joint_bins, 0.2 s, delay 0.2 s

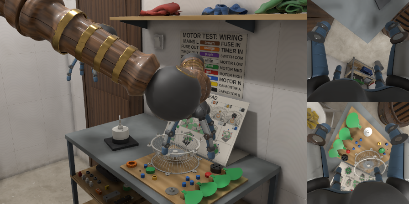R joints 54 61 -95 103 61 -91 -40, 642 -240 199, 0 0 -100, 0 100 0, 195, tips 0 -110 179, 109 0 179, 0 109 179, -109 0 179. L joints -18 70 87 106 -72 -99 3, 562 560 324, 0 0 -100, 0 -100 0, 195, tips 0 110 179, 110 0 179, 0 -110 179, -110 0 179. Torso joints 533. Base. Camera 30 -970 634, 51 81 -28, 84 -54 -1

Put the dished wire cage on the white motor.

128 128 128 129 128 128 128 255 128 128 128 128 128 128 128 128 128 128 128 128 128 128 128 129 128 128 128 255 128 128 128 128 128 128 128 128 128 128 128 128 128 144 131 148
